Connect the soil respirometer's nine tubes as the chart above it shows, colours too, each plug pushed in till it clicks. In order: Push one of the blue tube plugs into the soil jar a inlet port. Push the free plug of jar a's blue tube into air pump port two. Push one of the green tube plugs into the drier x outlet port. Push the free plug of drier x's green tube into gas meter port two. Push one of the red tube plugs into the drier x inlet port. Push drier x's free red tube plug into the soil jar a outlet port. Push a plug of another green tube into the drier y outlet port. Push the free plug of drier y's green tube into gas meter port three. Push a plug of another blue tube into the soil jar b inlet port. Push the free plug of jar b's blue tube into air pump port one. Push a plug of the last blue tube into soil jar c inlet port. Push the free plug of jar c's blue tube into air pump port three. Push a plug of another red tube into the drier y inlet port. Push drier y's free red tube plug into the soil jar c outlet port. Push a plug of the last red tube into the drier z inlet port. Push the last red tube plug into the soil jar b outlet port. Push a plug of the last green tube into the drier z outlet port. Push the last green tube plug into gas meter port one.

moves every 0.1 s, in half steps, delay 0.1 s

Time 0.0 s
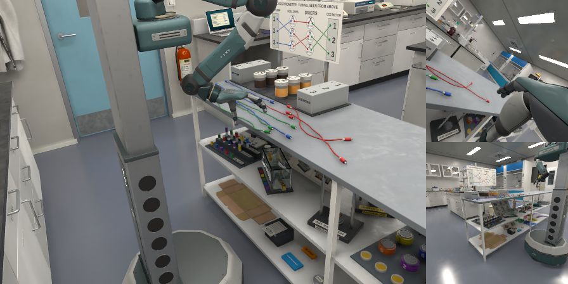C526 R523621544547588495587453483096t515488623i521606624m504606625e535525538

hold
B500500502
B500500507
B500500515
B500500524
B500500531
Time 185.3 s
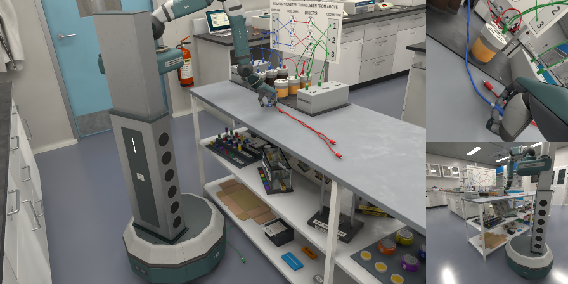C526 R556658655502600492598500518003t518533606i518559608m506543568e509520648

R497512503472460490500
R499512503473462488500
R499510503472464486500
R501508502473464481500
R501506502472466479500
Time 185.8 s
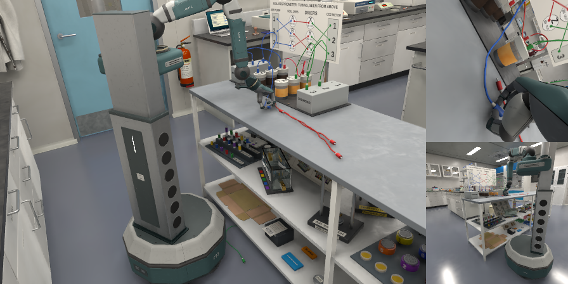C526 R556661655519593470585500552003t518533606i518559607m506543568e510523651

R498504501472468477500
R498502501473470475500
R498502501475474474500
R498502501480480477500
R498502501484486482500
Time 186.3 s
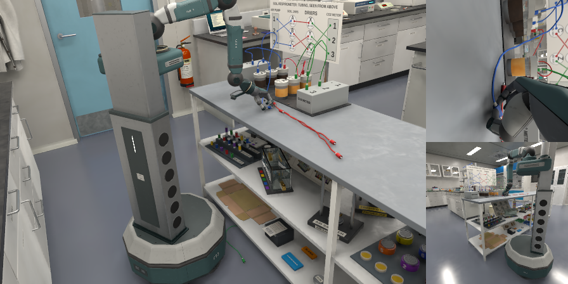C526 R557661654548576457567500574002t518534606i518559607m506543568e511530653

Ri501497499
R499502498497498497500
Rm500501499
Ri500497499
hold
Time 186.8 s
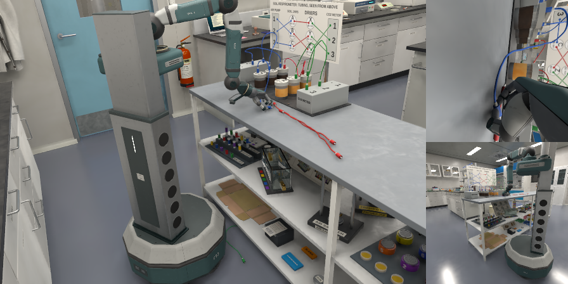C526 R558660654557568455562500579003t518534606i519559607m506544568e512533654

R500500500t500506498i501493497
R500496500t501511495i502488494
R500488500t501516492i503485491m500500498
R500478500t501511495i502489494m500500497
R498464507504502501500t500507497i501493497
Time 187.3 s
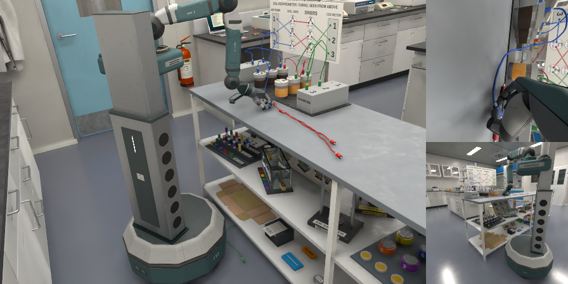C526 R558659654557568455562500579001t518535606i518558607m506544567e512532653

R497450518512504498500i501494497m500501497
R491434532521506500500
R487420546528508502500t501506497
R485408557534510502500t501507497i501492496
R483402564540512502500t501509496i502491495
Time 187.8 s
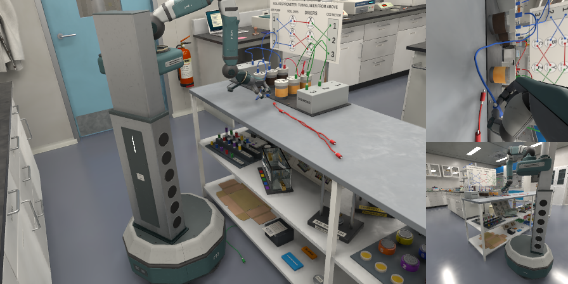C526 R556644661555574463565489575002t517535606i518558608m506545563e506517656

R484402574543510503500t501511495i502490494
R482408581544510505500t502512494i503488493
R482418590546508506500t502514493i503487492
R483428598546506506500t502515492i500486491
R481438605545504509500i498486491
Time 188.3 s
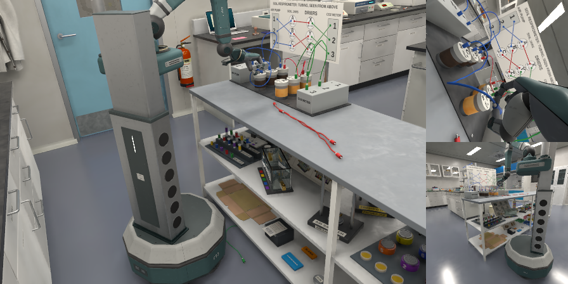C526 R551619683550586490573465559001t517536606i524557607m506545563e491495663

R481448611543502511500
R482458615544500513500t504514493
R480464617545500515500
R481470619543500518500
R481470619541498518500
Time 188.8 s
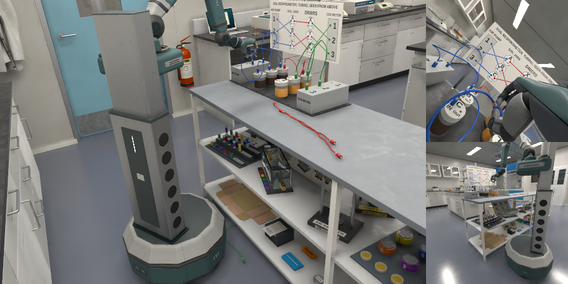C526 R545606713539588526579453540001t517535606i519557608m506545563e481489672

R480470617540498519500
R480470615540500521500
R481472611538500521500
R482472609536500522500
R482478602537500524500
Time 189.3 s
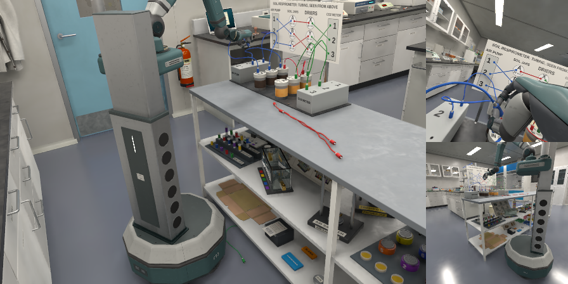C526 R540597746523578558587457523001t518535606i519557608m506545563e476490682

R483484598538502526500
R484498589538504528500
R483512579539504530500
R485534559539506530500
R488558535537508530500t503513494i503487492
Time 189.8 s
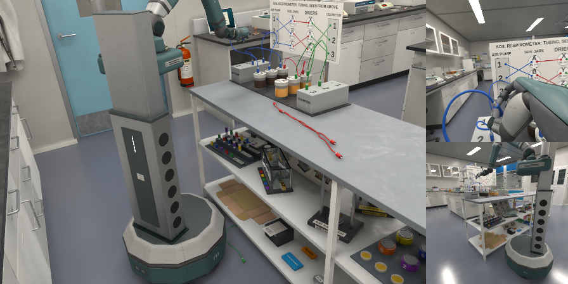C526 R535594772507558581597475509001t518535606i519557608m506545563e474497692

R493570517531508526500t503514492i503486490
R494572508522506518500t502510495i502489493
R497566503514504512500t501506498i501493496m500500499
R500560500509502508500i501494496
R502556499505502503500t500508497i501493497
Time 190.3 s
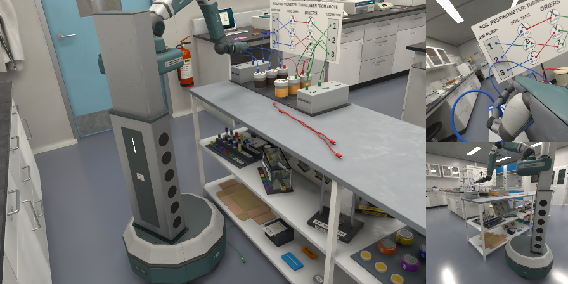C526 R532611778503537593600495499002t518535606i518557607m506545562e480515702

R501550497m500500501
R501542497
R501538497
R502532499
R500526500
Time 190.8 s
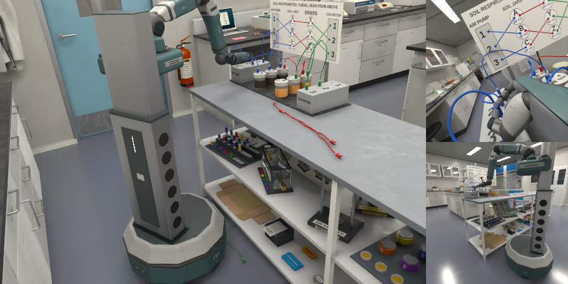C526 R533624778503535594600497498002t517535606i518558608m506545563e482527705

R500520500
R499514498
R501510497
hold
R500500500
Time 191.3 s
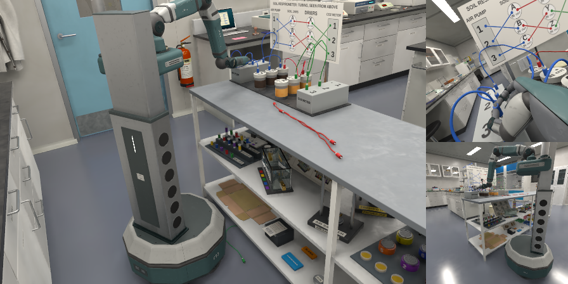C526 R533629778503535594600497498002t517535606i518558608m506545563e483532706

hold
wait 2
R500504500498500501500
R502508499494500500500
R502510499
R500508500497500499500
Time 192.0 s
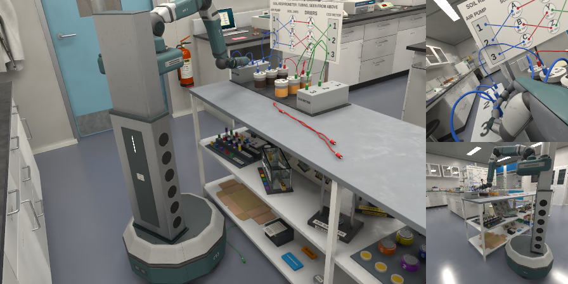C526 R533630778503537593600497498002t517535606i518558608m506545563e483532706

R498508501
R500508500
R499510498
R499512498498500501500t501509495i502491495
R499514498495498497500t501511494i502489494
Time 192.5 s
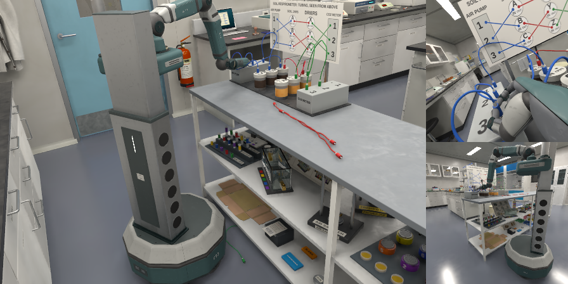C526 R533632778503538593600496498002t518535606i518558608m506545563e483533706

R497514499494498495500t501512493i502488493
R497514499496498495500t501514493i503486493
R495516497496498495500t501515492i503485491
R495520497496498495500t501516492
R495524497498498494500i503484491
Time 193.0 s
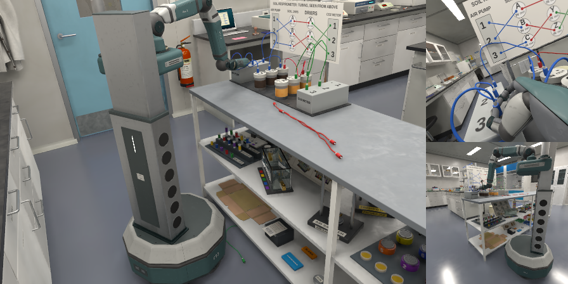C526 R533633777503540591600491500001t519535606i518558608m506545563e484534706

R496526499499498492500
R496526499498498494500
R493524498499498496500
R493526498499498496500
hold
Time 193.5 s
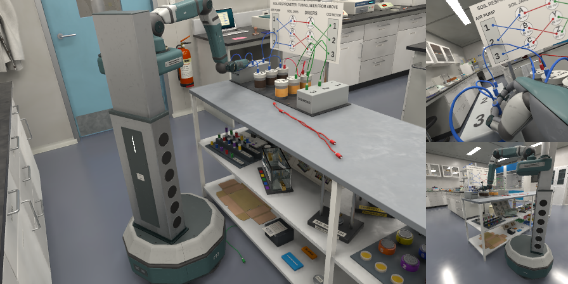C526 R532635778505540591599484502000t521537605i520559608m506545563e484538706

R495526497
hold
hold
R497516499498502513500
R499508498498504521500
R501504497500504519500
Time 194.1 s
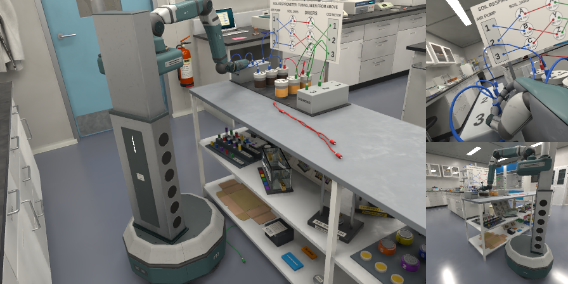C526 R532635778504541591599486502000t521537605i520559608m506545563e484537706

R501502497500504513500
R501502497501502508500t499509495i501488493m500499502
Rt499500498i500498497m500498507
Rt499494502i499505500m500500508
Rt499493502i499506500m500500509
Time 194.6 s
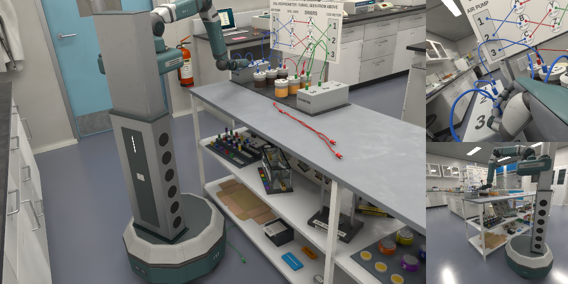C526 R532634778502541591600496499000t519536606i519559608m506545564e483534706

Rt498493503i498506501
Rt499497500i499503500
Ri499500500
R499500498i500499500
R500494485500502500500t500501499
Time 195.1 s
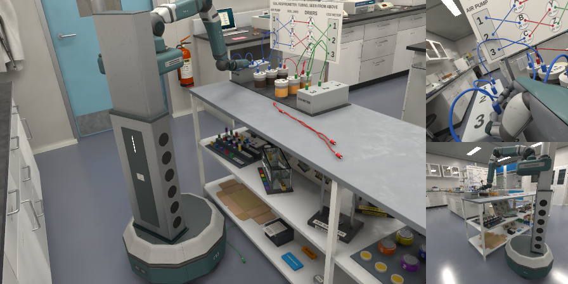C526 R532635777502541591600496499011t517529607i517565608m506544574e484534706

R497486471
R490480455500504500500
R483476438497504499500
R480476418492506496500
R486478404487506493500
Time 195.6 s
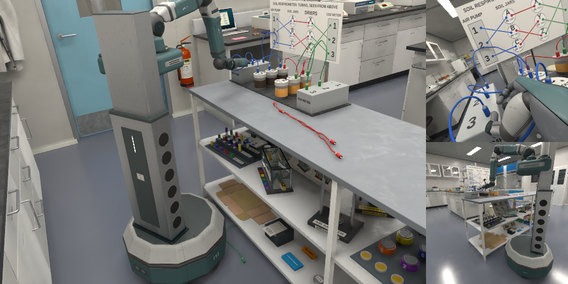C526 R530630765506543590600495496010t517529607i517565608m506544574e484527703

R497484392477506488500
R511490388468506485500
R520494385461504483500
R526496385459504484500
R529496386460504485500
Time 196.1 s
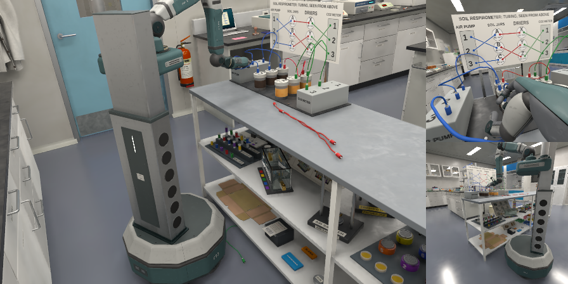C526 R532627735517564575598481494010t517530607i517565608m506544574e489515691

R528496384458504488500
R528496384458504492500t500499500
R527496380458504494500
R521494367459504496500t495495501m501500501
R498494486502500499500t490491502i499501500m501501501 B500500500
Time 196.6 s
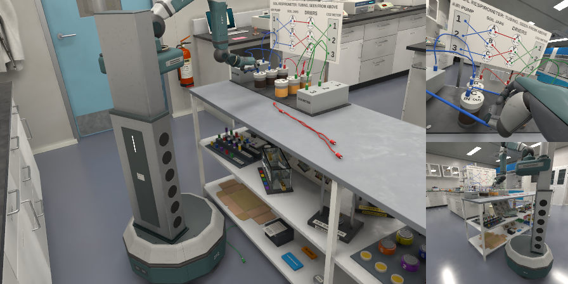C526 R541629713524584549596471502001t525536604i518563608m505543574e494506676

R500492487t489490502
R491494486t487489503
Rt487489503i499502501
R486492483t486489502i499503501m501502502
Rt488492502i499498501m501502501
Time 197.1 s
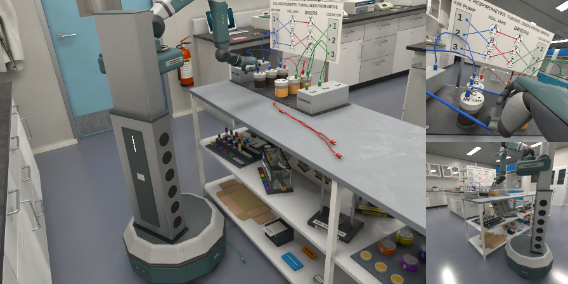C526 R543628713525584548596471503004t523533606i518562607m505542574e494506677

R482492495507500502500t494496501i500497501
R480490509507498502500t495497501
R479488528506494500500t495498501m501501501
R481490546506490500500t494499501
R483486558504488501500t495497500i500498499
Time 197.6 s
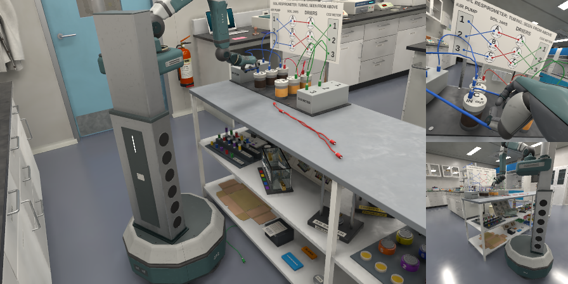C526 R542627715523584550596471505001t521535606i518560608m506543573e493506678

R485480566504488499500t498501499i501494498m500501499
R490468562504490499500t500504498i502491496m500500497
R494456548502492499500t500499501i500500501m500500501
R495446531t500499502i499505502
R497442518501498502500
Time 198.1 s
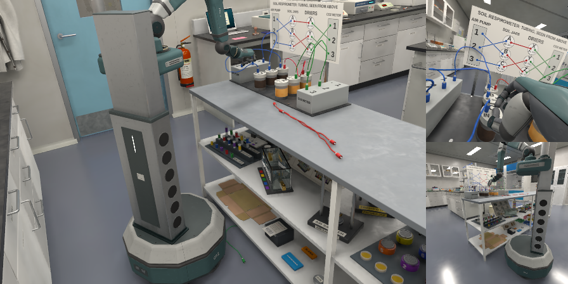C526 R540619729518583553595471513000t518536605i519555607m506543573e487501682

R500442513500498500500
R499446509
R500452506
R502460506
R501468504
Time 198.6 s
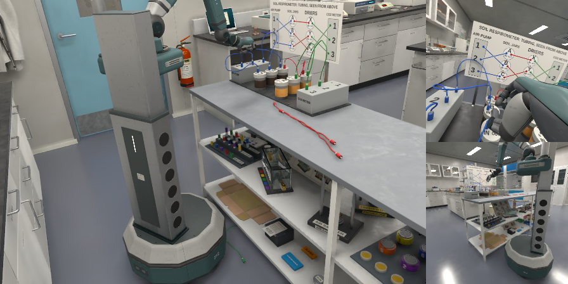C526 R540604732518583553595471514001t518535607i518559608m506543574e478490678

R501476504500500500500
R501486502
hold
hold
hold
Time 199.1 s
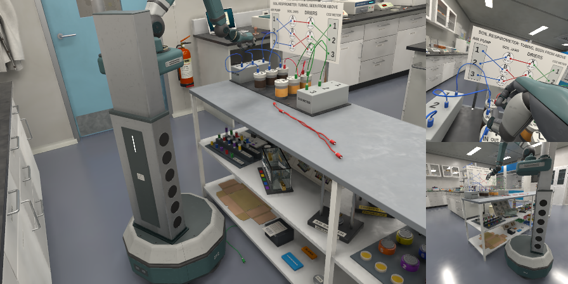C526 R540600732517583553595471514001t518535607i518559608m506543574e475486676

hold
hold
R499494511505500503500t499494501i499505500
R497490524509502503500
R495496544515502508500t500495501
R493508557522502510500t500499499
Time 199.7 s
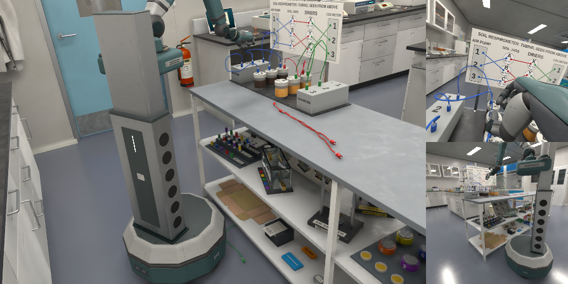C526 R539599736516580557595472512008t517530608i518564608m506543574e475486676

R489536558527506512500
R485562551528506516500t500500499
R484574541528506514500
R484576535525506513500
R483570533523506514500
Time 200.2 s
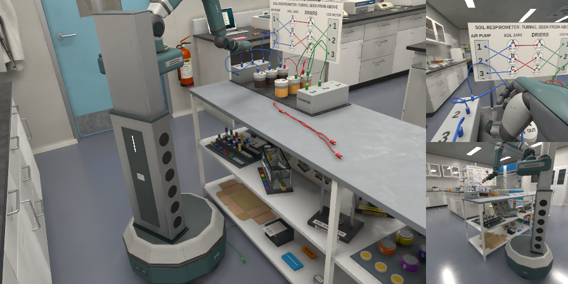C526 R535612750510566574599483502009t518530607i518564608m506543574e480499688

R482560535523504514500
R479546538521502512500
R476534543518500511500
R483524545516500510500
R493522544511498507500
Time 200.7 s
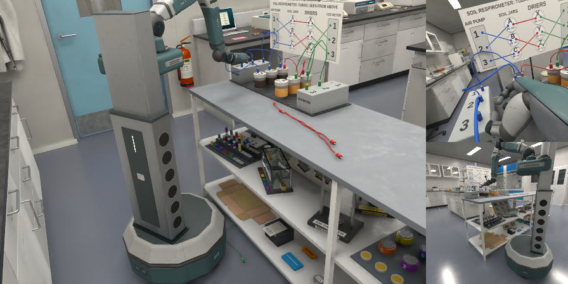C526 R530625761505551586600495497009t518530607i518564608m506543574e484516698

R504520541506498505500
R509518535
R508516531500498500500
R507514527500498500500
R503514522500498500500
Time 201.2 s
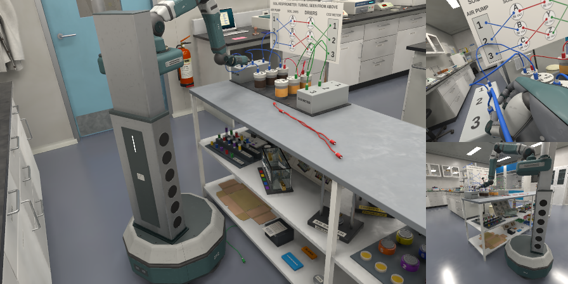C526 R531630772502548588600498499009t518530607i518564608m506543574e483524703

R501510516
R500508513500498500500
R499506511
Ri500500499
R501502502
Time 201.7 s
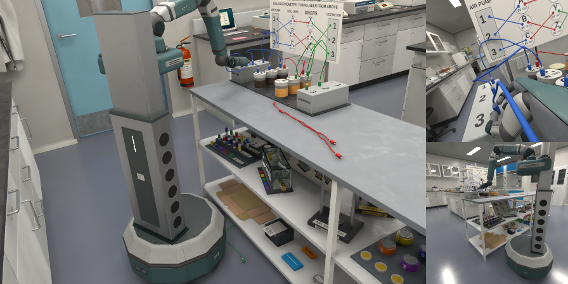C526 R531632776500548588600498501009t518530607i518564608m506543574e483527705

hold
hold
Rt500505500i500495500
hold
Ri500501500
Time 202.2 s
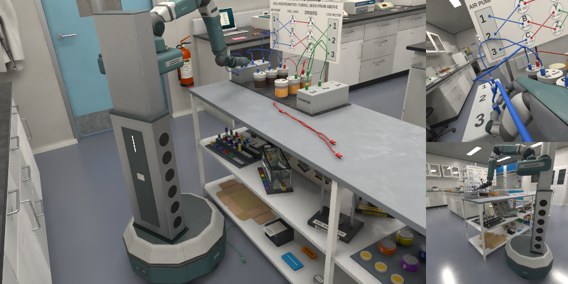C526 R531632776500548588600498501006t518532607i518563608m506543574e483528705

Rt500502500
hold
Rt500501500
Rt500499499i500498499
Rt501504497i501493497m500500498
Rt500502500i500495500m500501500
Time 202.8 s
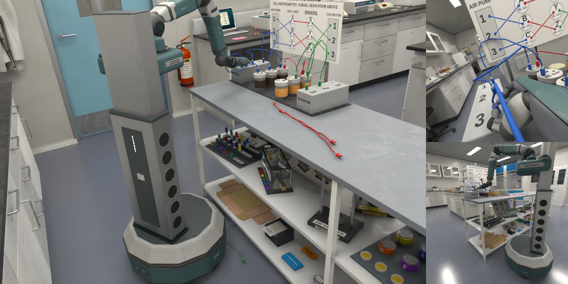C526 R531632776500548588600499501003t518535606i518564607m506543574e483528705

Ri500501501
Rm500500501
hold
Rt500501500
Rt500502500
hold
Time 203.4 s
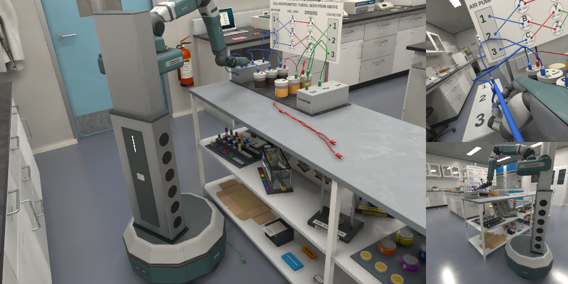C526 R531632776500548588600499501001t518537606i518564608m506543574e483528705

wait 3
Rt500496500i500499500
Rt501502497i501493497m500500498
Rt500501500i500495500m500501500
Ri499500500m500500501
Rt500498500i501498499m500500501
Rt501504496i502492495m500500498
Rt502510493i503486493m500500497
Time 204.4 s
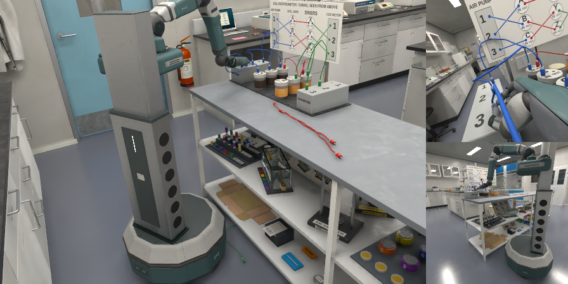C526 R531632776500548588600498501000t518539606i518563608m506543574e483528705

Rt502512492i503485491m500500497
Rm500500497
R498498501t501511494i501485491m500500497
Rt500505499i498490496m500500497
Rt501507497m500500497
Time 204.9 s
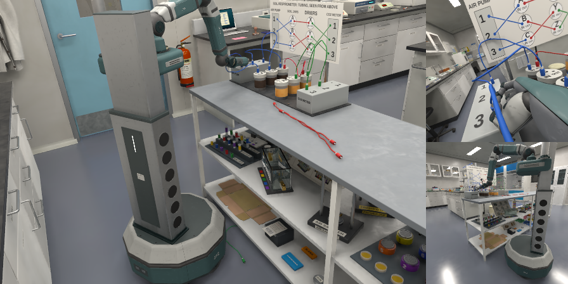C526 R531632775500548588600499500000t519545601i524555604m506544570e483528705

Rt499498504i495500504m500500506
Ri498499503
Ri499498503
R501502502t500500502i500497501
R501502502t501502499i500497498m500500499
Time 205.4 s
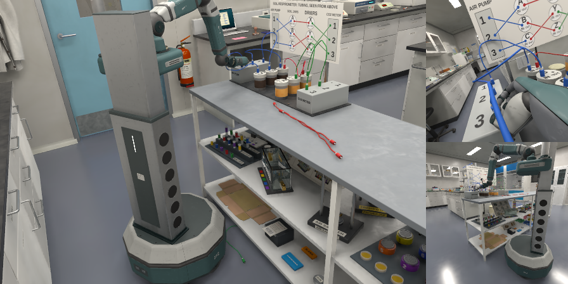C526 R531632775501548588600498500000t517543605i519554607m506543574e483527705

Rt502509495i502491494m500500497
Rt503515491i503486491
Rt503513491i503487491m500500497
Rt503512492i503488492m500500497
R498504501504500499500t502507495i502492495m500500497
R499508498510502499500t501503498i501496498m500500497
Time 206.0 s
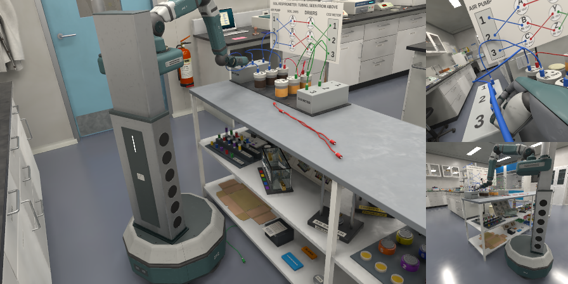C526 R531632775500548588600498500000t517544605i519553607m507544570e483527705

R499510498512502498500t500498500i499501500m500500497
R499510496510502497500t500497500m500500497
R497510499505500494500i499502501
R498512501501498491500t501500500i501500500m500501500
R498510501501498491500t501507497i502494497m500500501
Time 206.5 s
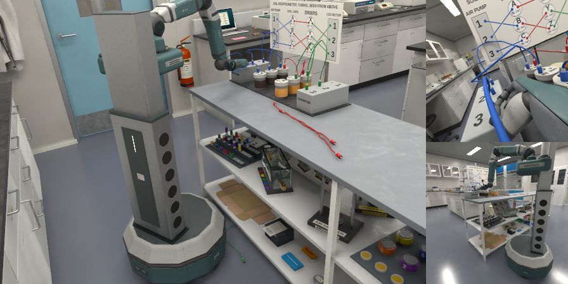C526 R531634775503541591600496499000t518541605i519555607m507544566e484532706

R498510501499498492500t502513493i503488493
R498510501500498494500t502513492i502488492m500500498
R498508501500498494500t501508495i501493495m500500497
Rt501503498i501497498
Rt500499500i500501500m500500497
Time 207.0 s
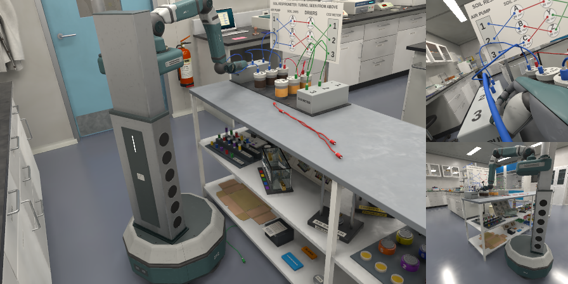C526 R530636774504540591599488501000t517543604i519553606m507544565e484536706

Rt500497501i500502501m500501498
R500504500i500502501m500501501
Rt500502499i501498499m500500504
R499496498t501508495i502492495
R501482496t501513492i502488492m500500501
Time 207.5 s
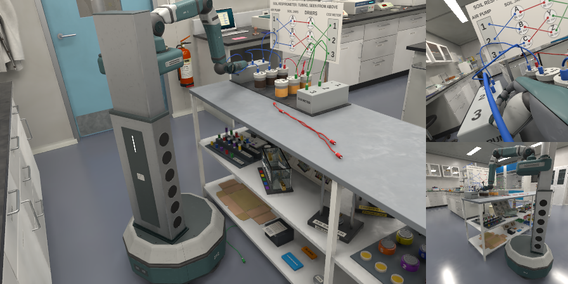C526 R530636774504541591599488501000t518542604i520555606m507545564e484536706

R505474494497502503500t501509494i500491494m500500497
R507472496494502506500t500505497i499495498m500500497
R509484503488500510500t501502498i500498499m500500499
R512500511485500513500t501492502i500506501m500499505
R510508518488500510500t500484502i499514502m499501508
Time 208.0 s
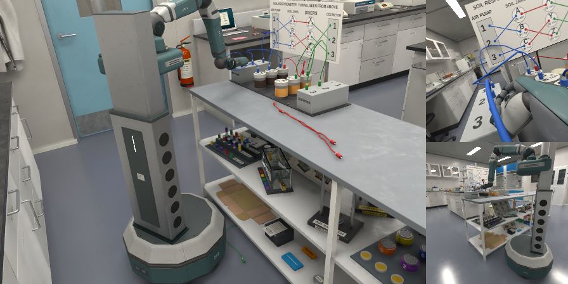C526 R531631773504544590600491500000t517543604i521553606m507544563e483529705

R505510517493498504500t499484503i498515502m499501508
R501510516t499489502m500500506
R500508513t500496500i498503500m500499504
R501504508500500500500
R501502502t500501500i499499500
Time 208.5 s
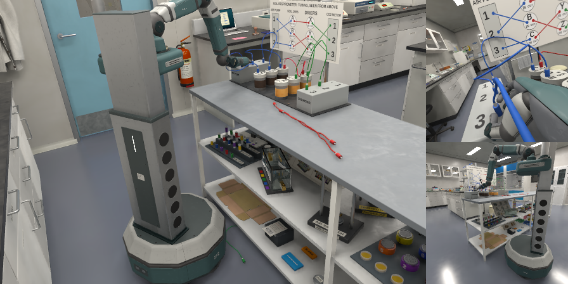C526 R532634778500550586600497502015t517526606i518569608m506544574e483529705

R500500500500500500500i500499500
Ri500499500
Rt500501500i500498500
Rt501508500i501492500
Rt500501499i500498499m500500499
Rt500504500i500495500m501500500
